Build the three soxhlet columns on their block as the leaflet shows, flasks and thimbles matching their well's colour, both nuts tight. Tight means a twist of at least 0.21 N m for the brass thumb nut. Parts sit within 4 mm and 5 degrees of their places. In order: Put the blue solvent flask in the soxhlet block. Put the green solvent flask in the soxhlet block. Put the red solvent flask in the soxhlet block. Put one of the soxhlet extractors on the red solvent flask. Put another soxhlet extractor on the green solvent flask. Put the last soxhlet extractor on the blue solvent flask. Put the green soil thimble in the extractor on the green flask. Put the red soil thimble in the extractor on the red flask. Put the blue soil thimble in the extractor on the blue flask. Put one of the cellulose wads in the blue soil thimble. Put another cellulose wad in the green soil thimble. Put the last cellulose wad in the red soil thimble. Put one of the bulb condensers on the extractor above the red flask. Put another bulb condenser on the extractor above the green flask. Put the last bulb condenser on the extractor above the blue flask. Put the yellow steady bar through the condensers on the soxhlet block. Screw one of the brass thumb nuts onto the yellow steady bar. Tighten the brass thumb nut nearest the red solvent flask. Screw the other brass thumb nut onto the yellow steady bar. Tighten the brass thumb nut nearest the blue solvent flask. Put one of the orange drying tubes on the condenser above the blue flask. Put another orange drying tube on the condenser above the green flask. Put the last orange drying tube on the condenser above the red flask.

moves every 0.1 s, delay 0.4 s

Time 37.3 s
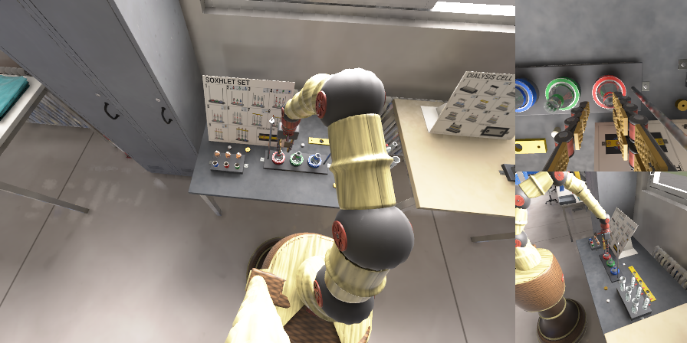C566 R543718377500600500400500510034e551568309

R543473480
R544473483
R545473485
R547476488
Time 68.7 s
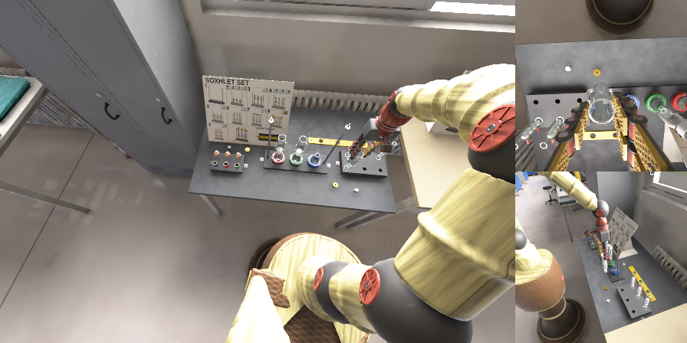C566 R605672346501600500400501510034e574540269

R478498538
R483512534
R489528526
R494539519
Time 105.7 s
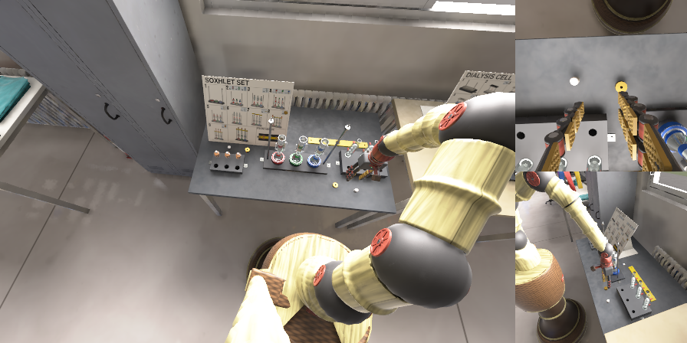C566 R626723340498600499400498509050e594564291

R502512498
hold
hold
hold
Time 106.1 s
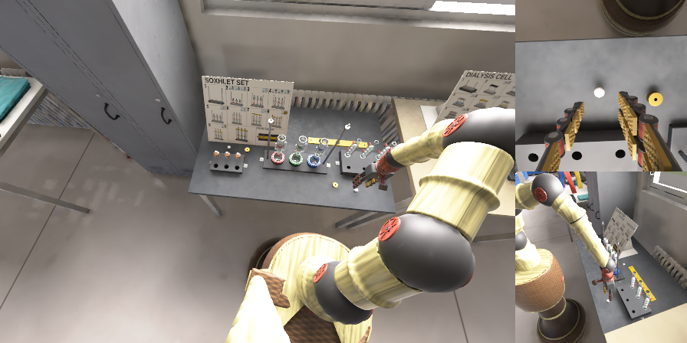C566 R637736336498600499400499510050e605575294

hold
hold
R499499500
R498499501
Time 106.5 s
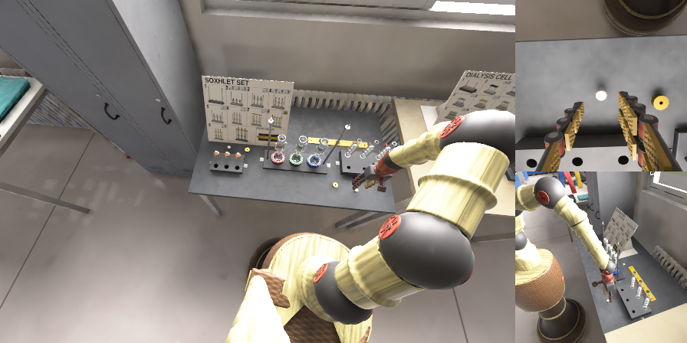C566 R638738336499600500400499509050e607577295

hold
hold
hold
R500509498500501500486
R500519498
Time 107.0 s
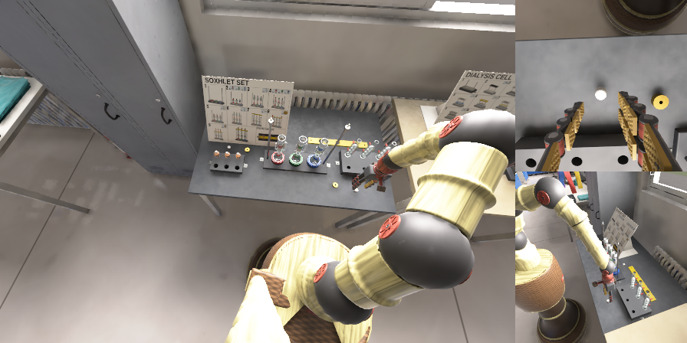C566 R637738336500600500400500509050e607577295

R499522498
R500516500
R499508499
hold
hold
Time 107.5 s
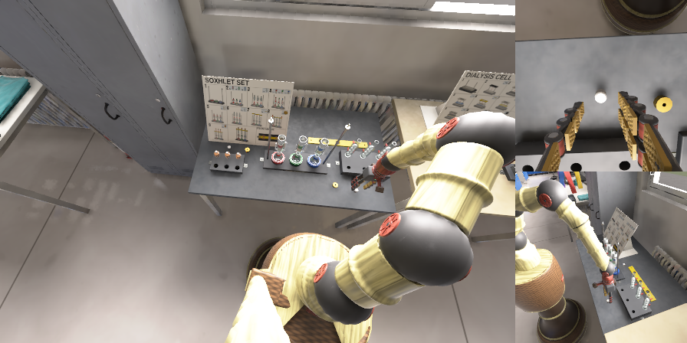C566 R638743336499600499401499510050e608581297

R499498499501500500479
hold
hold
hold
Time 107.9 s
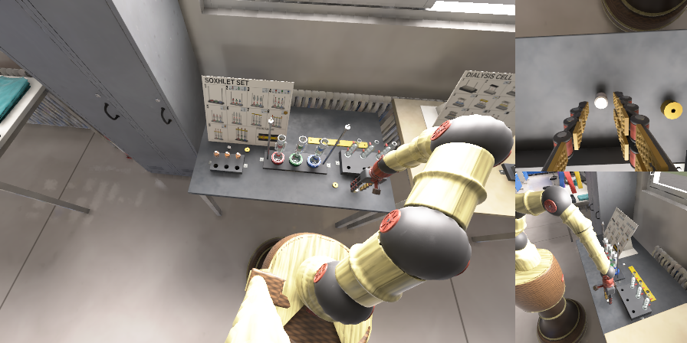C566 R637748336499600499401499510036e609584298

hold
hold
hold
hold
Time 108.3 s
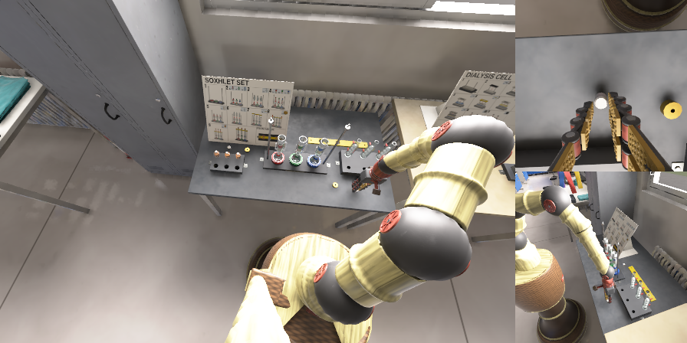C566 R638747336499600500401499510019e609584298

R496486501
R491473504
R481463509
R470461512
R464460513
R461461512
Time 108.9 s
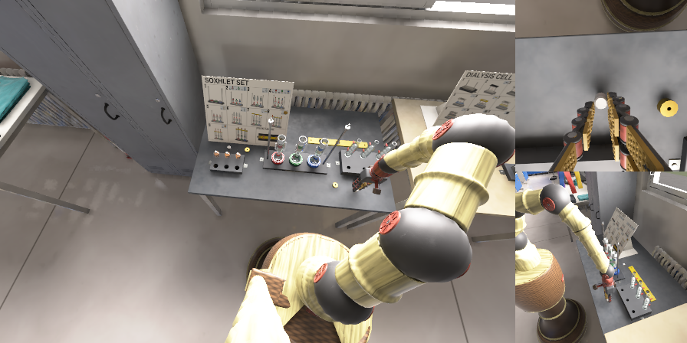C566 R636744336500600501401499510019e608583297

R461461510
R460461508
R460461507
R461461508
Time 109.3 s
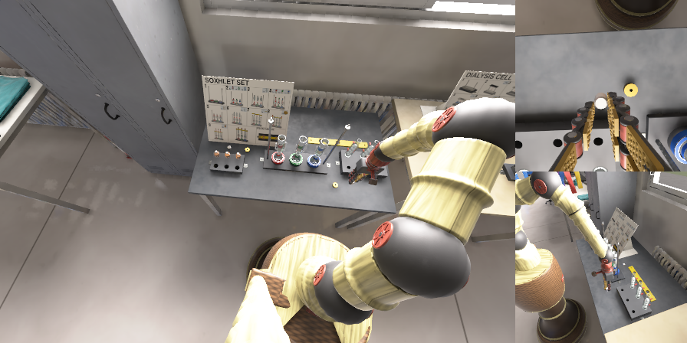C566 R624728341500600500401500510019e598570295

R462461511
R463461513499500501500
R466461518
R468461522
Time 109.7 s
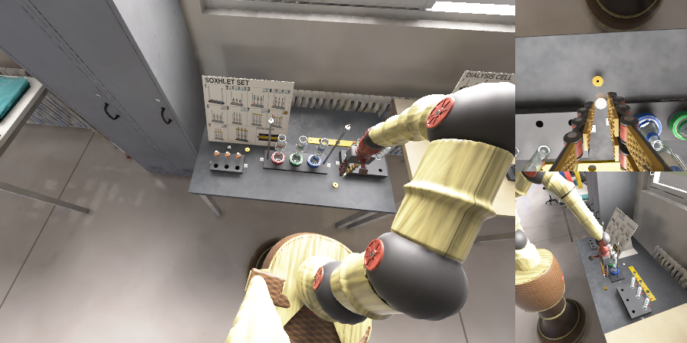C566 R608712345501600501401501510019e585558289

R473462528
R479464534
R486469539
R492477541
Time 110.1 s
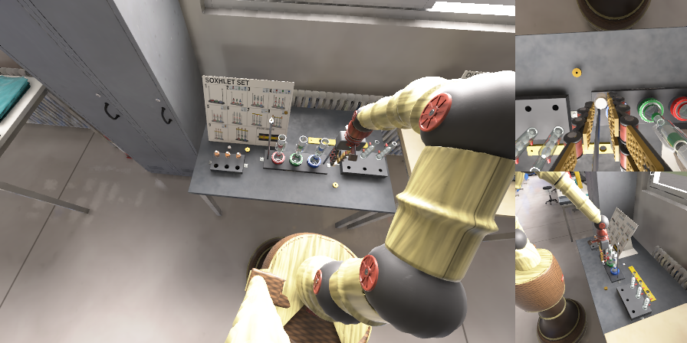C566 R593695352501600500401501510019e574549284

R498493536
R503507527
R506515514
R507515504
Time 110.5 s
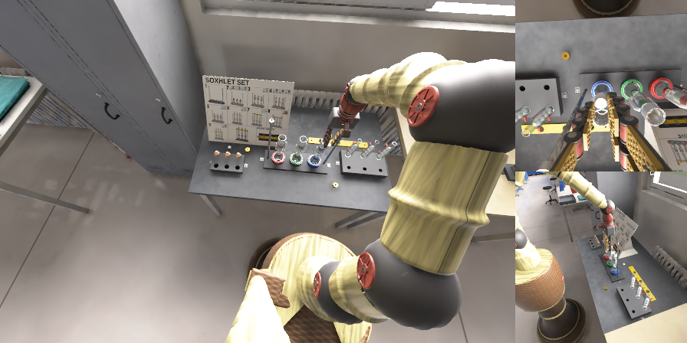C566 R584682367500600499401500510019e569547285

R504509499
hold
hold
hold
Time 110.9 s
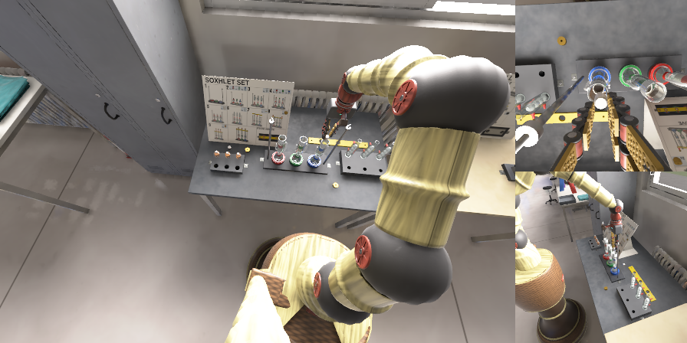C566 R585685377500600499401500510019e570552293

hold
R502499498
R503498497
hold
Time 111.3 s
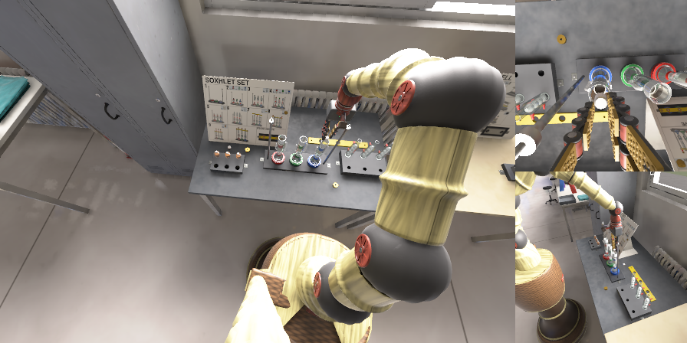C566 R586687377500600500401500510019e570553295

hold
R500499499
hold
R500502499
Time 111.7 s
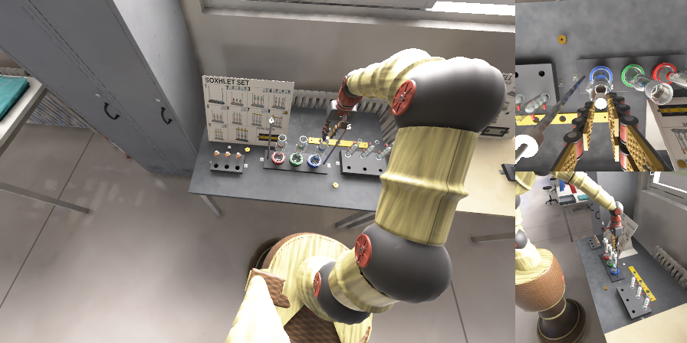C566 R586687377500600500401500510019e570553294

R501507498
R501511498
R501510498
R500506498
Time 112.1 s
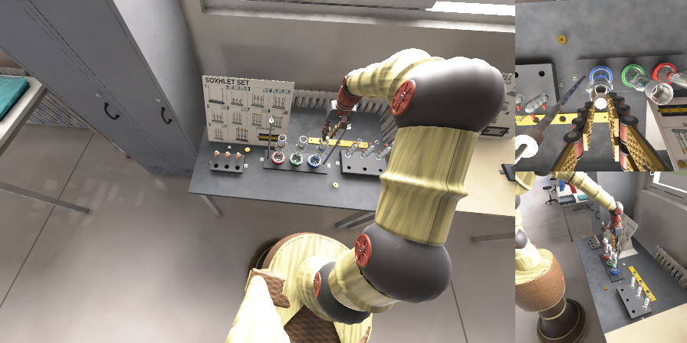C566 R586687377500600500401500510019e570553295

hold
R500499498500499500500
hold
hold
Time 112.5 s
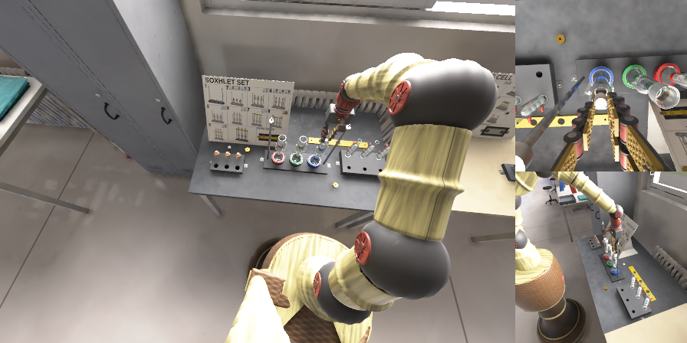C566 R586692377500600499401500510019e571555296

R501498499500500500515
R501498499500500500511
hold
hold
hold
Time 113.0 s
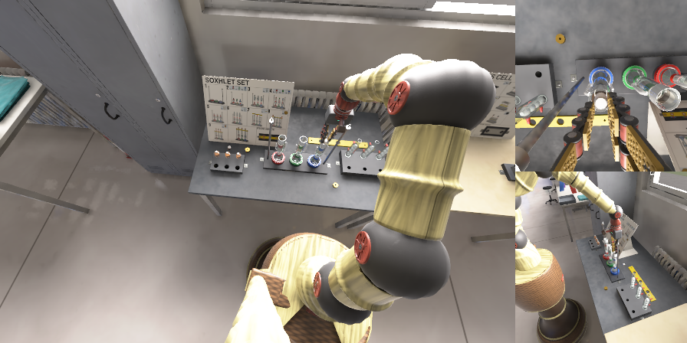C566 R586692377500600499400500509019e571556297

hold
hold
hold
R497488500
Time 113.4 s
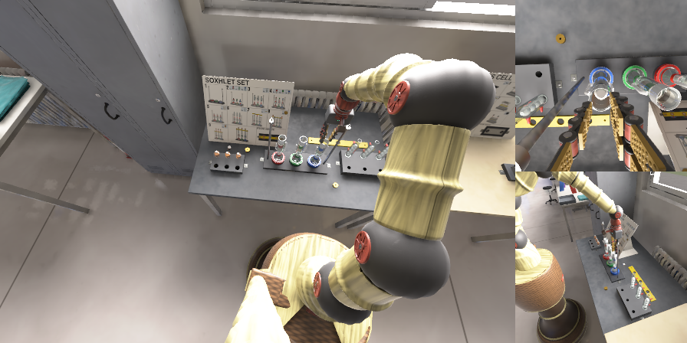C566 R586692377500600499400500509030e571556297

R493480504
R489482515501499500500
R487494524500497500520
R487512530500494500500
R489529530500492500500
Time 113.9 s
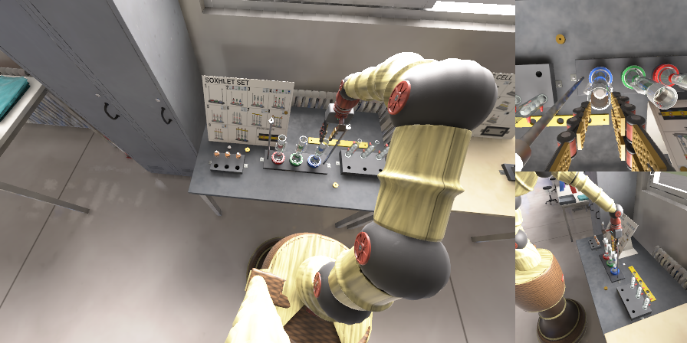C566 R585689377500600499400500509030e570555296

R491539525501491500500
R493542520501491500500
R494544516501491500500
R495545516502491501500
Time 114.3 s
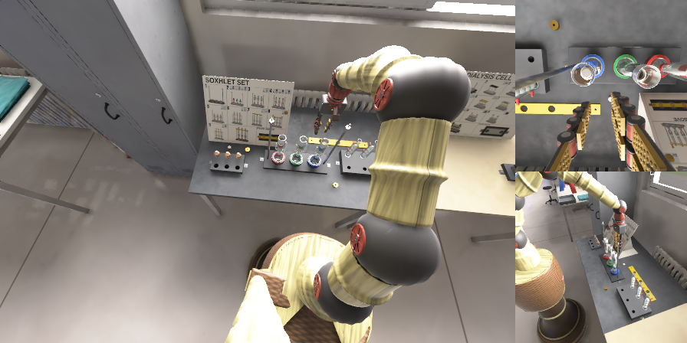C566 R580691388500600499400500503030e568558302

R494546517502491501500
R494545517501491500500
R495543514501492500500
R496539511502493500500
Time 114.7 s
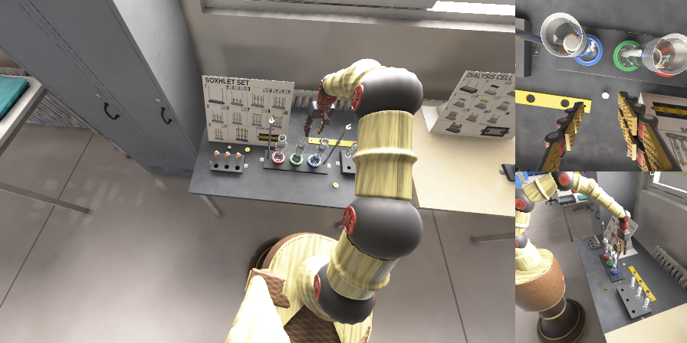C566 R576710397500600499401500490050e567572314

R499531506502496500500
R500522502
R501510500
R501502499
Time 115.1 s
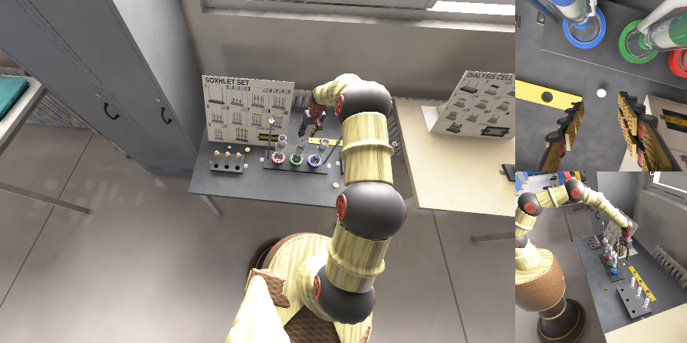C566 R574730404500600499403500478050e567588324

hold
hold
hold
R500509499500500500486
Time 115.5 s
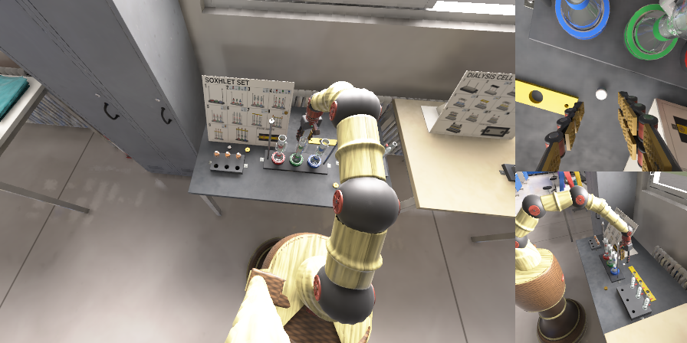C566 R573738405500600500403500475050e567596328

R500520498
R500522498
R501515500
R501507499
